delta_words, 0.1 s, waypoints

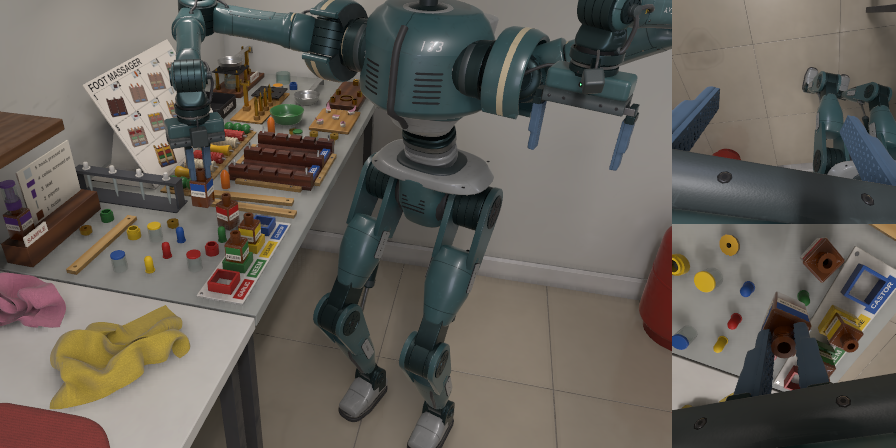R -282 583 1121, -1 100 0, 91 1 41, 20. L 357 380 811, 0 100 0, -82 0 57, 110. Base. Camera 753, 0 53 85, 100 -1 0

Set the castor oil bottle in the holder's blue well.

R right 54 down 10 away 14 ccw 2 close 5 L right 0 B500500500
